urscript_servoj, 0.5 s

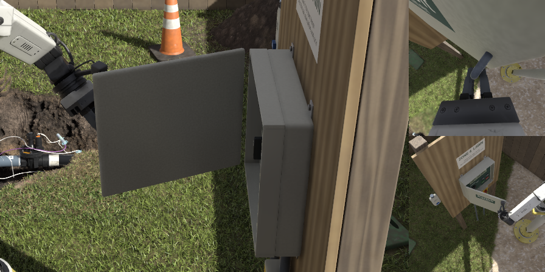R joints -35 14 112 -42 72 124, 484 111 1142, 24 -61 -75, -93 -36 -1, 10. Camera -238 -868 1822, 62 60 -50, 70 -72 1
servoj([-0.6028, 0.2430, 1.9465, -0.7386, 1.2507, 2.1630])
rq_move(218)

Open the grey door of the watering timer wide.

servoj([-0.6478, 0.6046, 1.4086, -0.6618, 1.4874, 2.1518])
rq_move(255)
